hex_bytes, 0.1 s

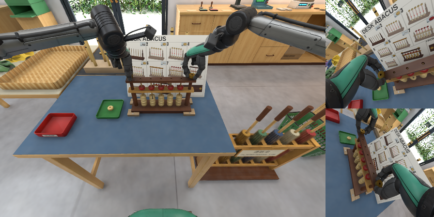R 116 282 438, 2 100 0, -71 2 70, 17, tips 16 31 124, 24 61 125, 6 65 125, -10 41 58, -22 41 52. L -134 282 438, 2 100 -1, 24 -1 -97, 18, tips 16 -31 124, 24 -64 125, 6 -63 125, -10 -41 58, -21 -40 53. Base. Camera 474, 0 74 68, 100 0 0

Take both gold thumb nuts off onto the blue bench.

7FB7FB8027F57F1588FA880080080080080080080080080080180B7F47FD8087F38098048027FF80958CF8E800800800800800800800800800800800800800800800800800800
